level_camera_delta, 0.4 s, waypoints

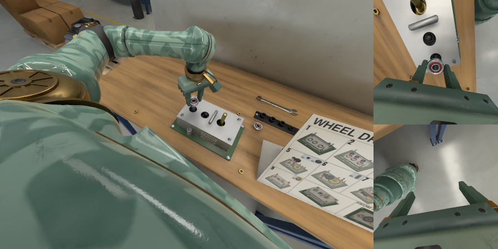R 445 409 -355, 0 100 -1, 77 -1 -64, 110. L 29 390 337, 1 100 0, -88 1 -47, 41. Base. Head 40 60. Camera 539, 0 87 50, 100 0 0

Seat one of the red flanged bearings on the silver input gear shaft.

R500500501 L499508500500500500490 B501500500
